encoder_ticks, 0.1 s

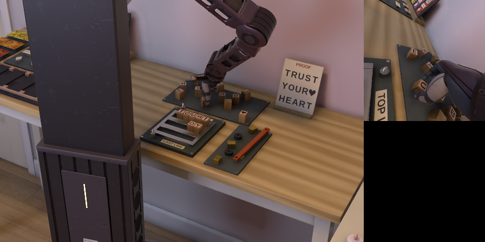R joints 10 56 -68 93 -3 -17 56, 325 -224 854, 0 1 -100, 87 49 0, 20, tips 13 17 104, 13 62 106, 6 37 60, -8 34 52, -18 33 47. Torso joints 899. Base. Camera -1359 -616 1858, 81 23 -53, 27 -96 -1
2159,2691,1278,3111,2019,1852,2681,20,13,17,104,13,62,106,6,37,60,-8,34,52,-18,33,47,899,0,0,2048

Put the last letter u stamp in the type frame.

2159,2690,1279,3111,2019,1852,2680,19,13,17,104,13,61,105,6,37,62,-8,34,55,-18,33,49,899,0,0,2048
